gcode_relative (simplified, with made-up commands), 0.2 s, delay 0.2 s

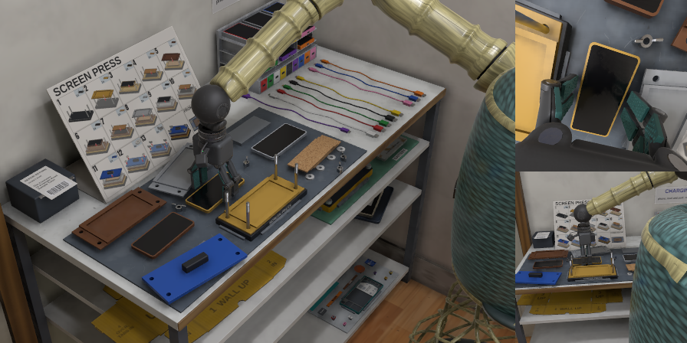R 744 105 30, 0 0 -100, 98 -19 0, 82. Base. Camera 80 1346 1107, 33 -74 -59, -91 -40 0

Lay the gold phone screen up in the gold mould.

G91 G1 X-0.1 Y0.3 Z0.3 A0.0 B0.0 C0.0 S41.9
